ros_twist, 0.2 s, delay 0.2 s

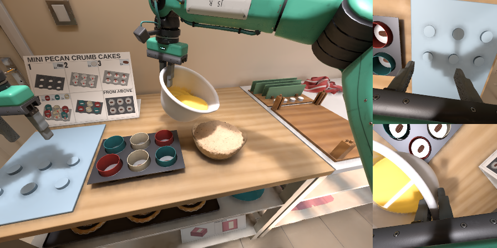R 607 55 1067, 4 10 -99, 43 90 10, 12. L 420 386 1008, 0 0 -100, -8 100 0, 71. Base. Head -1 38. Camera 141 0 1256, 79 -2 -62, -2 -100 0

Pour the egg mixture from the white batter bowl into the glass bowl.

right_twist: {linear: {x: -0.014, y: -0.031, z: 0.046}, angular: {x: 0.48, y: -0.20, z: 0.00}}
right_gripper: {position: 0.000}
left_twist: {linear: {x: 0.001, y: 0.002, z: -0.001}, angular: {x: 0.00, y: 0.00, z: 0.00}}
left_gripper: {position: 0.071}
cmd_vel: {linear: {x: 0.000, y: 0.000}, angular: {z: 0.00}}
head: {pan: 0.00, tilt: 0.00}
